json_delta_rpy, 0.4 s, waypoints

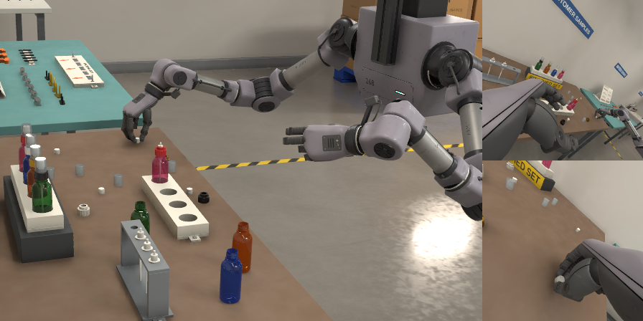R 566 -546 18, 0 0 -100, 100 -1 0, 9, tips 15 35 125, 22 60 125, 5 58 126, -11 40 65, -27 37 59. L 501 203 251, -26 -90 -34, -96 27 0, 62, tips 15 -9 125, 24 -85 125, 5 -86 125, -11 -40 66, -27 -37 60. Base. Camera 1513 1493 787, -51 -79 -35, -85 53 5

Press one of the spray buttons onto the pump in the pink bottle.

{"right": {"position": {"x": 0.0, "y": 0.0, "z": 41.8}, "rotation": {"roll": -0.1, "pitch": 0.0, "yaw": -0.1}, "grip": 0.00, "thumb": {"thumb_x": 0.8, "thumb_y": 9.8, "thumb_z": -3.7}, "index": {"index_x": 0.0, "index_y": -6.0, "index_z": -2.0}, "middle": {"middle_x": 0.0, "middle_y": -6.0, "middle_z": -3.0}, "ring": {"ring_x": 0.0, "ring_y": 0.0, "ring_z": -4.2}, "little": {"little_x": 0.0, "little_y": 0.0, "little_z": -3.9}}, "left": {"position": {"x": 0.1, "y": -0.1, "z": 0.1}, "thumb": {"thumb_x": 0.1, "thumb_y": 0.0, "thumb_z": 0.0}, "index": {"index_x": 0.3, "index_y": 0.2, "index_z": 0.0}, "middle": {"middle_x": 0.0, "middle_y": 0.1, "middle_z": 0.0}, "ring": {"ring_x": -0.1, "ring_y": 0.0, "ring_z": 0.1}, "little": {"little_x": -0.2, "little_y": 0.0, "little_z": -0.3}}}
